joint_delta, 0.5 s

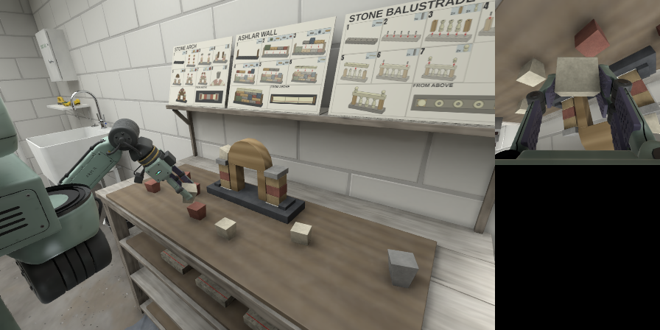R joints -94 71 52 138 -94 -98 0, 576 143 151, 51 -18 -84, 56 81 16, 49. Torso joints 601. Base. Camera 186 -469 498, 70 61 -37, 64 -77 -7

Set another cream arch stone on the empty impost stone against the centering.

R672750557388424507501493 B500500500
